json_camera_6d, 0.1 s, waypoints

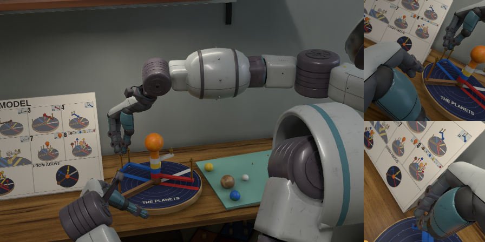R -181 78 1360, -5 98 19, -73 -17 66, 0, tips 22 49 152, 34 63 154, 9 61 153. L -149 205 1157, 53 31 79, 72 32 -61, 119, tips 21 14 152, 30 -130 154, 6 -130 155. Base. Camera 757, -2 -91 -40
{"right": {"position": [-0.181, 0.078, 1.360], "rotation": [-0.682, 0.100, -0.724, -0.729, -0.166, 0.664], "gripper": 0.000, "thumb": [0.022, 0.049, 0.152], "index": [0.034, 0.063, 0.154], "middle": [0.009, 0.061, 0.153]}, "left": {"position": [-0.149, 0.205, 1.157], "rotation": [0.440, -0.897, 0.053, 0.722, 0.318, -0.614], "gripper": 0.119, "thumb": [0.021, 0.014, 0.152], "index": [0.030, -0.130, 0.154], "middle": [0.006, -0.130, 0.155]}, "base": [0.000, 0.000, 0.000]}

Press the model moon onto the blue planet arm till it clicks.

{"right": {"position": [-0.181, 0.087, 1.364], "rotation": [-0.688, 0.101, -0.719, -0.725, -0.150, 0.672], "gripper": 0.000, "thumb": [0.021, 0.054, 0.151], "index": [0.034, 0.062, 0.154], "middle": [0.009, 0.060, 0.153]}, "left": {"position": [-0.151, 0.207, 1.160], "rotation": [0.435, -0.899, 0.056, 0.722, 0.311, -0.618], "gripper": 0.119, "thumb": [0.021, 0.013, 0.152], "index": [0.030, -0.130, 0.154], "middle": [0.006, -0.130, 0.154]}, "base": [0.000, 0.000, 0.000]}
